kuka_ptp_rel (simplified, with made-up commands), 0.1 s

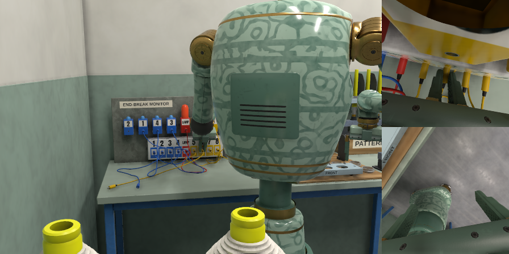R joints 36 50 -57 115 89 -110 90, 362 -242 133, 0 0 -100, 0 -100 0, 110. L joints 22 14 17 73 23 -81 39, 512 486 70, 37 27 -89, 57 -82 -1, 11. Torso joints 414. Base. Camera -1039 -239 470, 88 45 -17, 45 -89 -1

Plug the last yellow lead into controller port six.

L: GRIP(0.1)
SET_base({forward 0.3, left 0.2, turn_left 0.00})
